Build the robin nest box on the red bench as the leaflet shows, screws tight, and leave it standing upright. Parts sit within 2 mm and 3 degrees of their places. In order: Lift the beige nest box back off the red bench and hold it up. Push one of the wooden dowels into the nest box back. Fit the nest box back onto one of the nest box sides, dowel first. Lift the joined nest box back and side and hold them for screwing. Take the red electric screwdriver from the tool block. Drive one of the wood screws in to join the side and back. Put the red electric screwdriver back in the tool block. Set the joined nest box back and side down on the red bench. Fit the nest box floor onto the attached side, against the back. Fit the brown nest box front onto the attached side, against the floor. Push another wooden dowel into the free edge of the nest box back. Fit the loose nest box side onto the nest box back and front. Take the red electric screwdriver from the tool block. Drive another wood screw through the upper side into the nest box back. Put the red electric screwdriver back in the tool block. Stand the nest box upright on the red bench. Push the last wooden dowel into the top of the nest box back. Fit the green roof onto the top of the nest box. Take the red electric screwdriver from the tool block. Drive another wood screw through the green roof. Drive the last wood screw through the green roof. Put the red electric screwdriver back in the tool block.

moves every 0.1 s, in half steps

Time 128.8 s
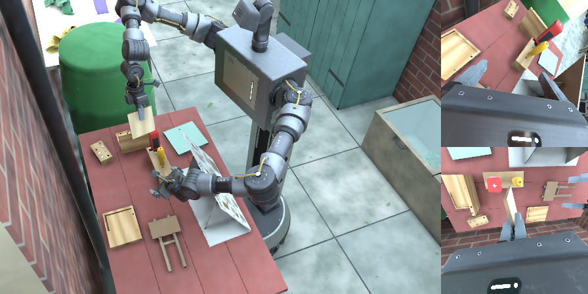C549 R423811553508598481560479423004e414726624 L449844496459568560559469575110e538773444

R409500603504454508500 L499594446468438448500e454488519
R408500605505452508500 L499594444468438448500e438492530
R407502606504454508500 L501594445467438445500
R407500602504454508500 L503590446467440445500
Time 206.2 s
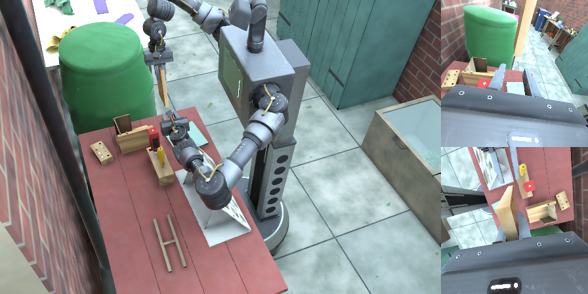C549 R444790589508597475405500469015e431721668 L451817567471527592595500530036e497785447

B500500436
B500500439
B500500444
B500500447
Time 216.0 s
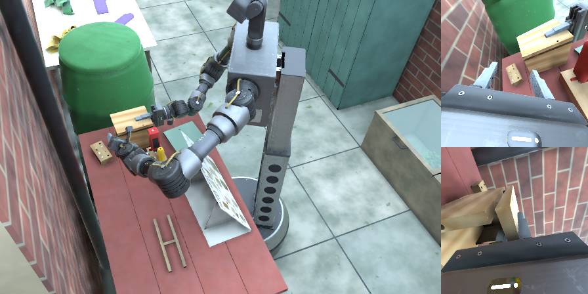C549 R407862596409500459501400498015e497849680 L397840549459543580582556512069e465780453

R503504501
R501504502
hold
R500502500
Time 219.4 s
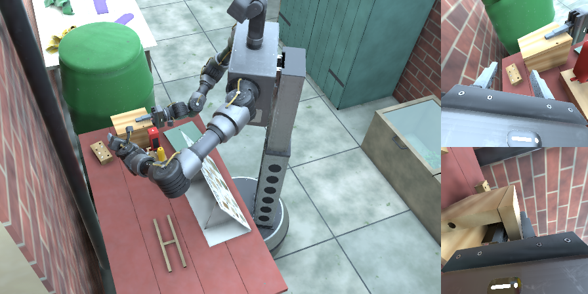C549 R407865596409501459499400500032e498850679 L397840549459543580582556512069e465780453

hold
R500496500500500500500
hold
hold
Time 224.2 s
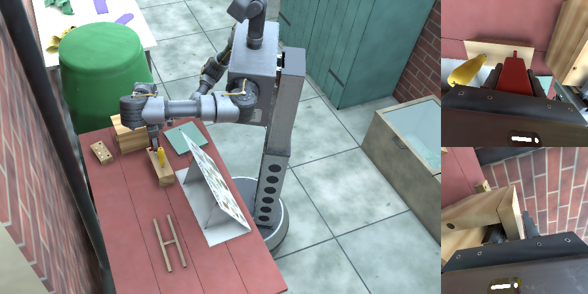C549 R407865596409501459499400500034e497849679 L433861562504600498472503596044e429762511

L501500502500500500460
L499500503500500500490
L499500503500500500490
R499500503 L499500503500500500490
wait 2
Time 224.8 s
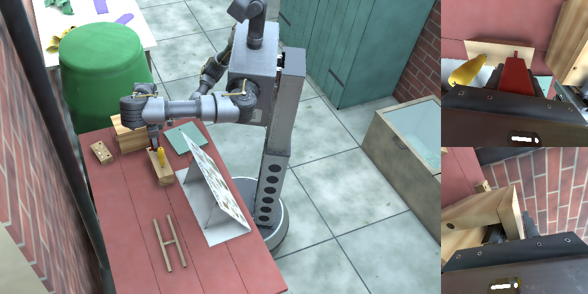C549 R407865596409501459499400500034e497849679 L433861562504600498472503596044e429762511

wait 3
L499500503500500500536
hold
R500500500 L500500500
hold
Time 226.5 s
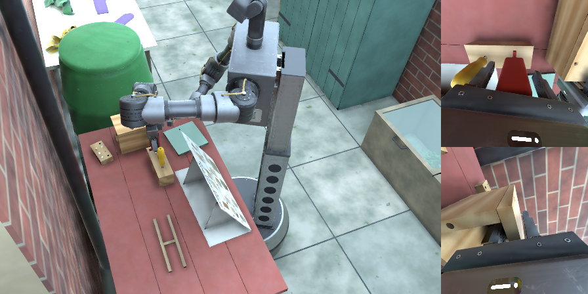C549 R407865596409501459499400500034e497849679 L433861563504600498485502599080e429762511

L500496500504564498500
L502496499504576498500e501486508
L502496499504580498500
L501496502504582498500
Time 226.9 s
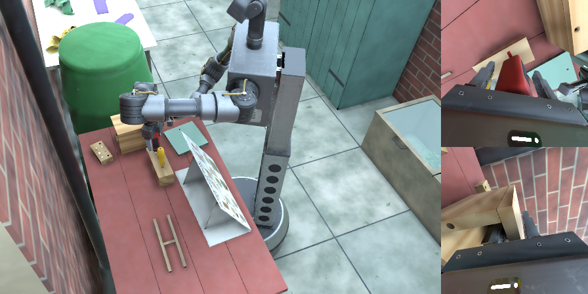C549 R407865596409501459499400500034e497849679 L433860563504600498537500593080e430759512

L498496501504582498500
L498496501504582498500
L500496500504582498500e500484506
L502496499504580498500
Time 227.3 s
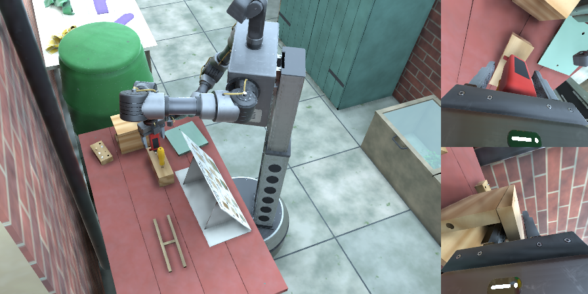C549 R407865596409501459499400500034e497849679 L433860563504600498582497557080e430757513

L500496500502570499500
R502500499 L500498500502552499500
L500500500502532499500
hold
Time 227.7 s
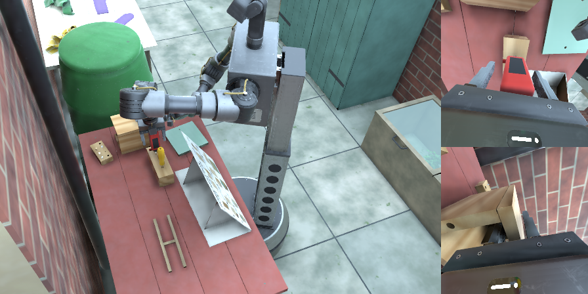C549 R407865596409501459499400500034e497849679 L433859563504600498596496528080e430755514

hold
hold
L502504499500494500500
L502508499499490503500
L502510499499486503500
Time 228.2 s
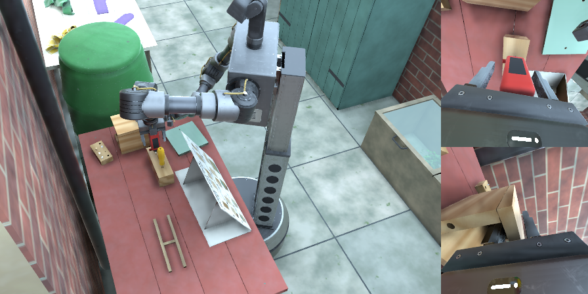C549 R407865596409501459499400500034e497849679 L433860563504600498595497531080e430756513

L502510499499488503500
L502506499501492502500
hold
hold
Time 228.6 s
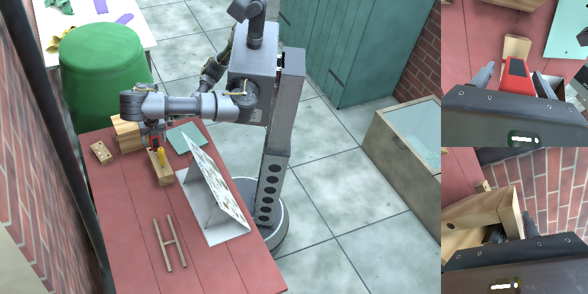C549 R407865596409501459499400500034e497849679 L434861562503600499593498537080e429757513

L501500502500500500460
L501500502500500500460
L500500500500500500460
L500500500500500500460
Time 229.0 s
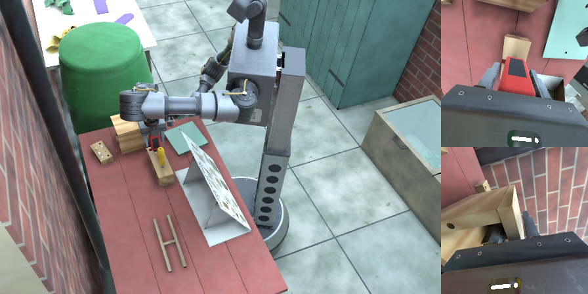C549 R407865596409501459499400500034e497849679 L434861563503600499593498537054e429757513

L500500500500500500460
L500500500500500500460
L500500500500500500490
L500500500500500500490
L500500500500500500490
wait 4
L500486500
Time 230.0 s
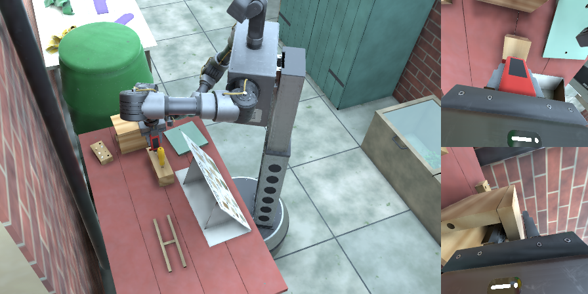C549 R407865596409501459499400500034e497849679 L434861563503600499593498537042e429757513

L500472500e504472498
L498450501e507456501
L498436501
L498428501
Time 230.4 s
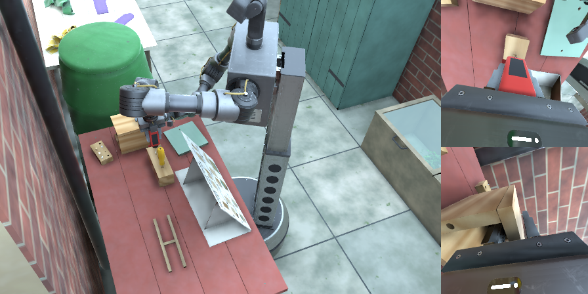C549 R407865596409501459499400500034e497849679 L433853563503600499593498537042e431750512

L499430503
L499442503
L496458502500498500500
L485466500500492500500
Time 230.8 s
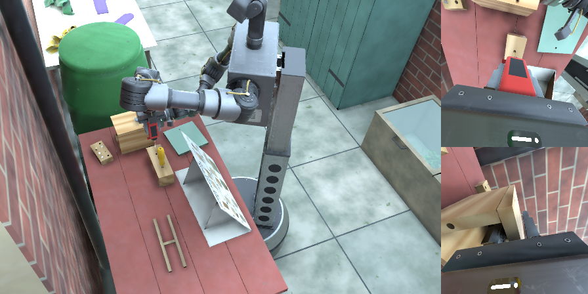C549 R407865596409501459499400500034e497849679 L433842563503600499593498537042e433742511

L465466499500482500500
L436458498498468501500
L413452499498458501500
L394462501499452503500e502484516
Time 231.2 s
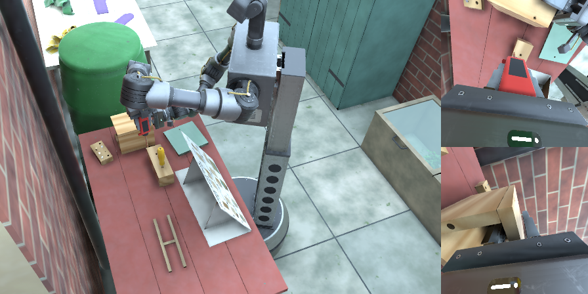C549 R407865596409501459499400500034e497849679 L421834563503600499584498555042e434738510

L383478499500448504500e496498528
L376490497500448504500e490512539
L376498497501448502500e485524554
L377510497499448503500
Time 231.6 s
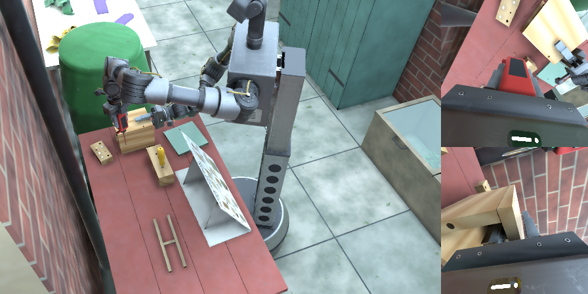C549 R407865596409501459499400500034e497849679 L397831562503600500559499581042e433739518

L384524498500448504500
L398546499498448505500
L413566499500450504500
L436566498499462503500
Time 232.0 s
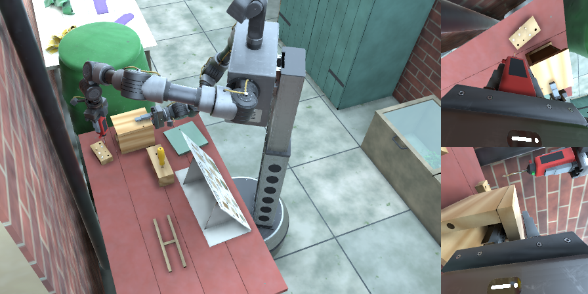C549 R407865596409501459499400500034e497850679 L376839562501600500526499597042e429753534

L458548498499474503500
L478524500499486503500
hold
hold
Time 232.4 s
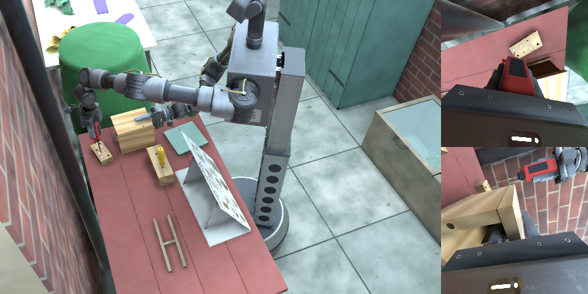C549 R407865596409501459499400500034e497850679 L370846562500600500513500599042e429762543

hold
L501498502
L500502500
L502506499
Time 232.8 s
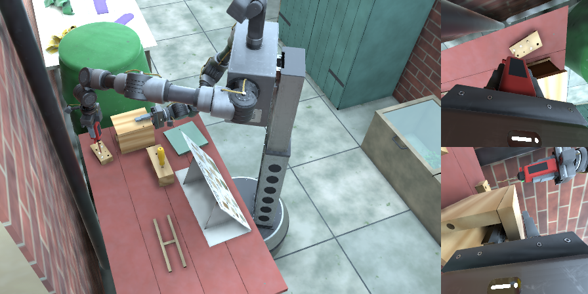C549 R407865596409501459499400500034e497850679 L370846562500600500514500599042e429762543

L501512497
L501520497
L499522498
L500516500
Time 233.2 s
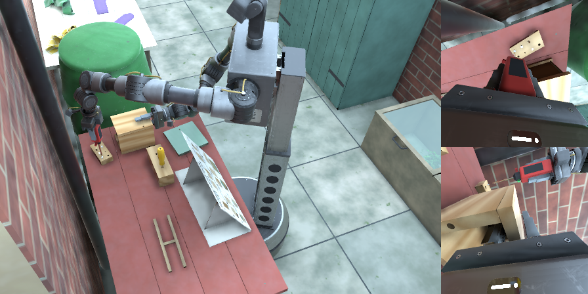C549 R407865596409501459499400500034e497850679 L370850561500600500514500599042e429765544

L500508500
hold
hold
hold
L500498500
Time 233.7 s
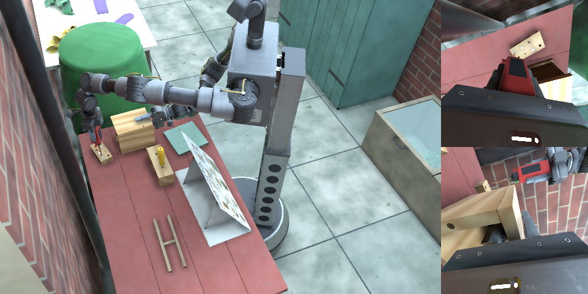C549 R407865596409501459499400500034e497850679 L370852561500600500514500599042e429766544

hold
hold
L501498502
L501502502
L501504502
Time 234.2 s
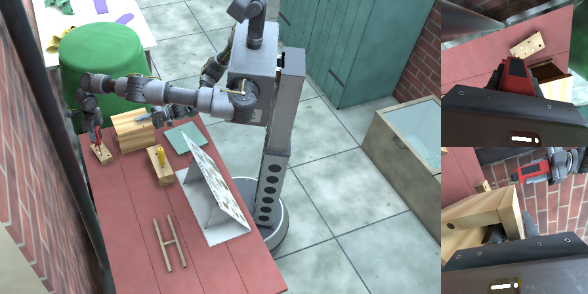C549 R407865596409501459499400500034e497850679 L370852561500600500514500599042e429767544

L500504500
L500502500
L500502500
L500502500
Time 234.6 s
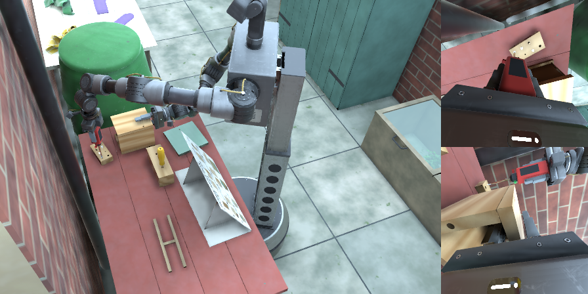C549 R407865596409501459499400500034e497850679 L370853561500600500514500599042e430768545

hold
hold
hold
hold
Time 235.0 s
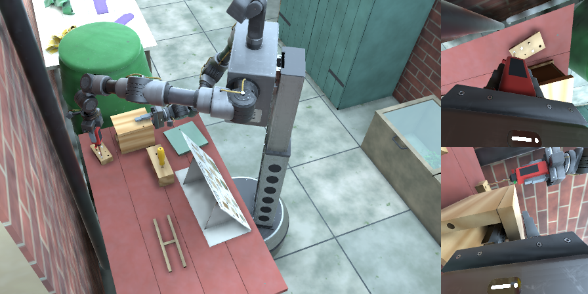C549 R407865596409501459499400500034e497850679 L370854561500600500514500599042e430768545

hold
L502490499
L502478499
L500462500
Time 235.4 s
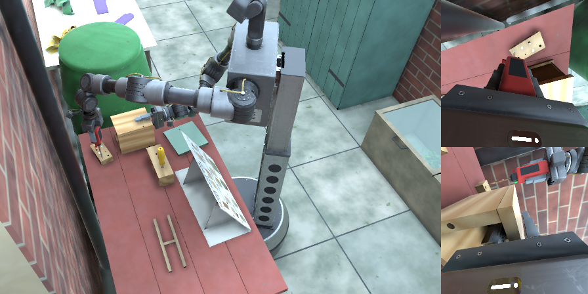C549 R407865596409501459499400500034e497850679 L370852561500600500514500599042e429767544

L501454502
L503450501
L503450501
L500460500
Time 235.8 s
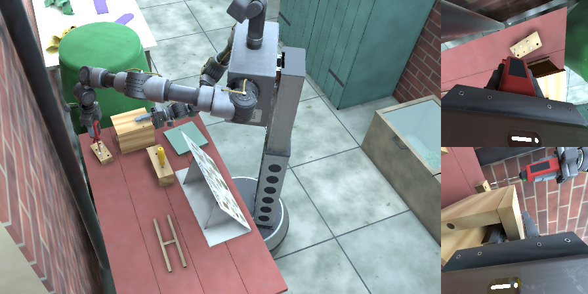C549 R407865596409501459499400500034e497850679 L370843561500600500514500599042e429760543

L500472500
L502486499
L502492499
hold
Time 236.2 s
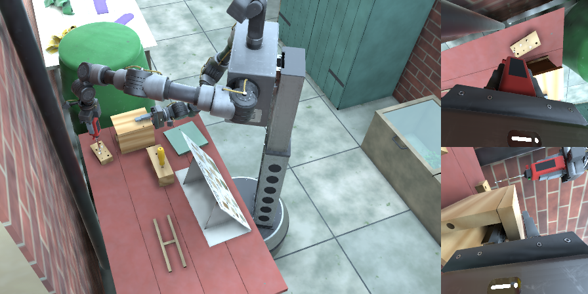C549 R407865596409501459499400500034e497850679 L370840561500600500514500599042e430758543

L500496500
hold
L510496502500502500500
L526490506500506500500
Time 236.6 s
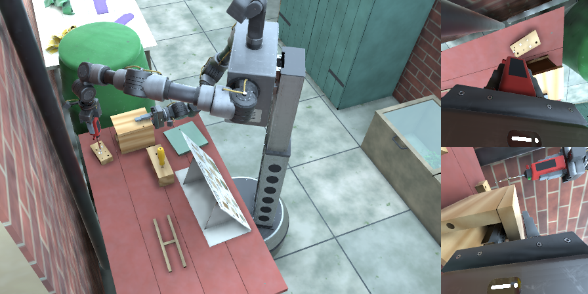C549 R407865596409501459499400500034e497850679 L371839562500600500515500599042e430757542

L552478511500512500500
L579466517500518500500
L599456524501522502500
L608452527500524500500
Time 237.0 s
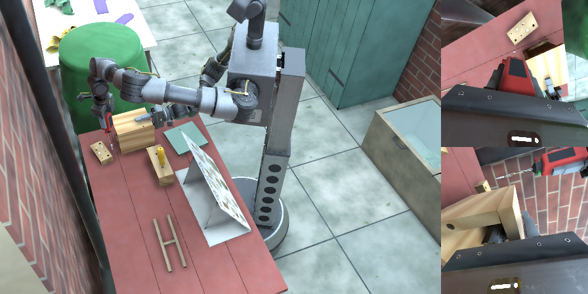C549 R407865596409501459499400500034e497850679 L387833565499600499527501596042e430748527

L614452529502526499500e518436449
L613454527501524497500e520436466
L608456531499524498500e519446483
L597454540499526498500e514458503
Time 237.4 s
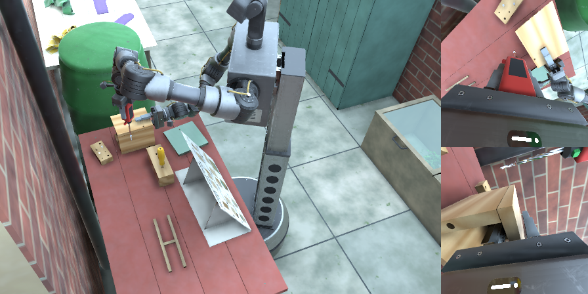C549 R407865596409501459499400500034e497850679 L409824571498600500544501590042e434736519

L573456556499526498500e511464532
L549456577499528498500e511466558
L527462580499524498500e511472569
L514470566499518498500e509480559
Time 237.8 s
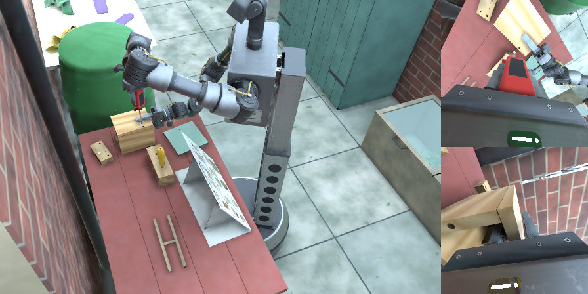C549 R407865596409501459499400500034e497850679 L417816586499600500559501581042e436729528

L506480541499510498500e506488536
L502490516502506499500e502494516
hold
hold
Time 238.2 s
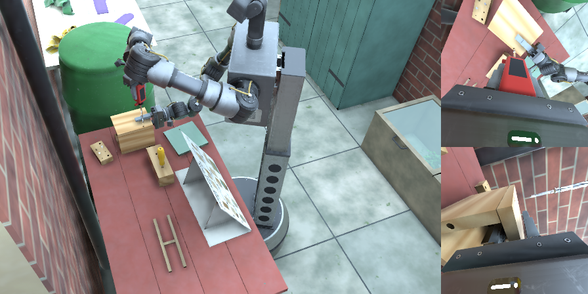C549 R407865596409501459499400500034e497849679 L418815589500600500562500579042e437728533

hold
hold
hold
L503498501
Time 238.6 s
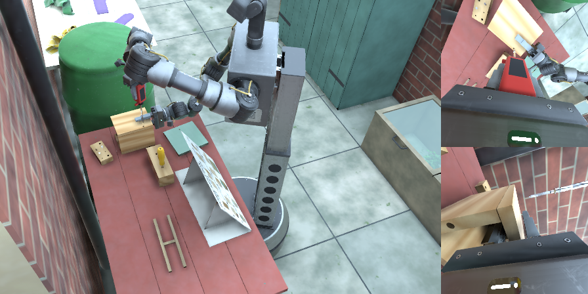C549 R407865596409501459499400500034e497849679 L418815589500600500562500579042e437728533

hold
hold
hold
L499512498
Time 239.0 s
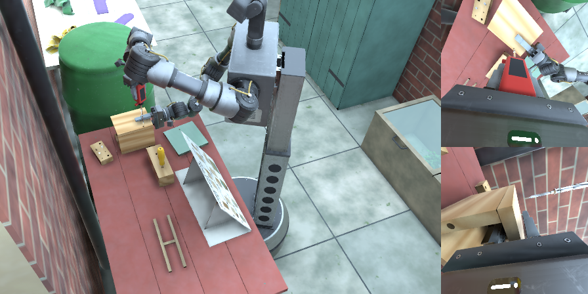C549 R407865596409501459499400500034e497849679 L418815589499600500562500579042e437728533

L497524497497500499500
L497522497
hold
hold
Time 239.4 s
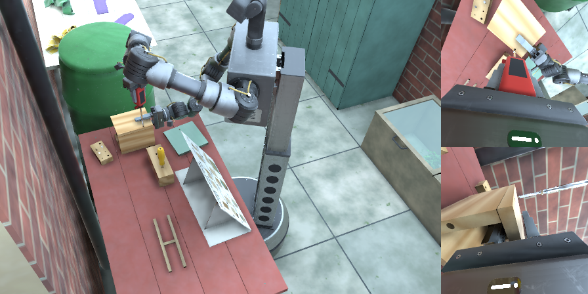C549 R407865596409501459499400500034e497849679 L417819589500600499562501579042e436730534

hold
L502496499
hold
hold
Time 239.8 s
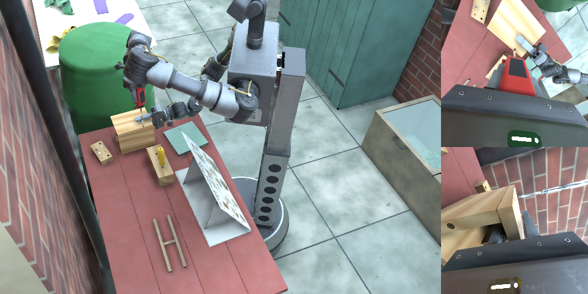C549 R407865596409501459499400500034e497849679 L417819589500600499562501579042e436730533

hold
L502500499
L502502499502500499500
L502504499
L500504500
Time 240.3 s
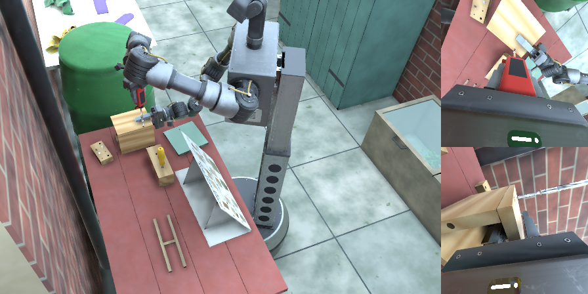C549 R407865596409501459499400500034e497849679 L417819589500600500562500579042e435731533

L500506500
L500506500
L503506501
L502504499
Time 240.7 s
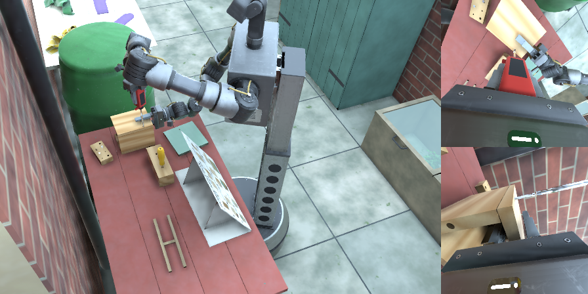C549 R407865596409501459499400500034e497849679 L417821589500600500562500579042e435732533

L502502499
hold
hold
hold
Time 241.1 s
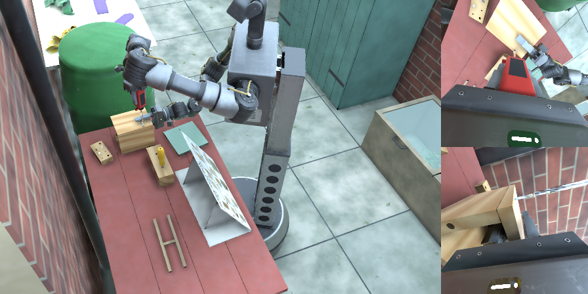C549 R407865596409501459499400500034e497849679 L417822589500600500562500579042e435732533

L501504502
L501512502501500502500
L501516502
L500514500
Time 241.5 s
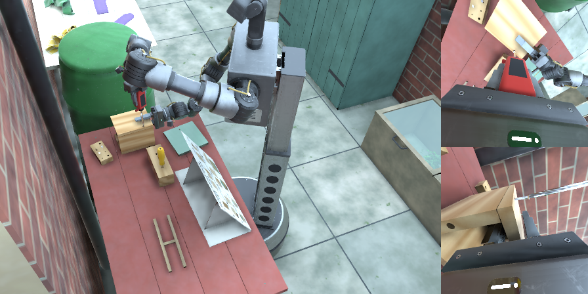C549 R407865596409501459499400500034e497849679 L417824589500600500562500579042e434734533

L500508500
hold
hold
hold
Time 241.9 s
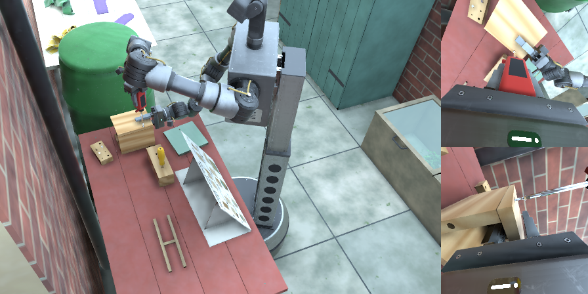C549 R407865596409501459499400500034e497849679 L417824589499600500562500579042e434734533

hold
L500506500
L500512500500500500500
L500518500
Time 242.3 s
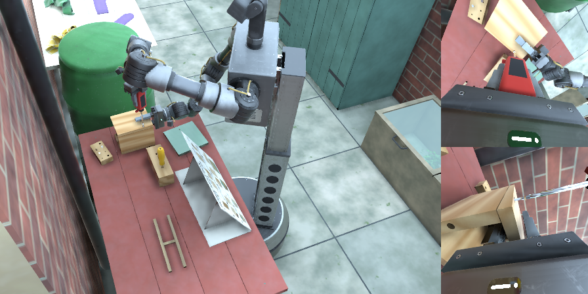C549 R407865596409501459499400500034e497849679 L417824589500600500561500579042e434734533

L500524500
L499526498
L499530498
hold
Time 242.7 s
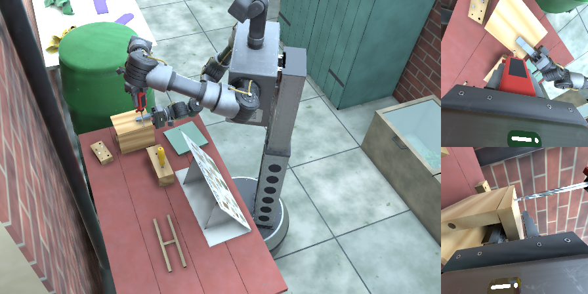C549 R408865596409501459499400500034e498849679 L418825589499600500561501579042e434735534

L497532499
hold
hold
hold
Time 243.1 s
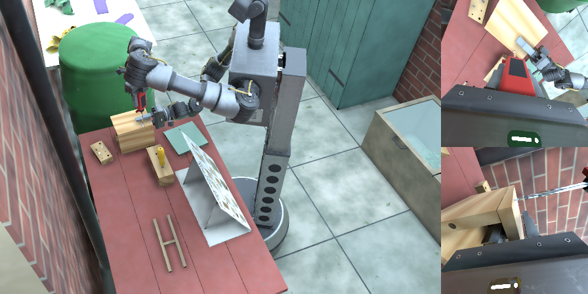C549 R408865596409501459499400500034e498849679 L418825589499600500561501579042e434735534

R494502502 L498532501
R496502500 L497532499
R496502500
hold
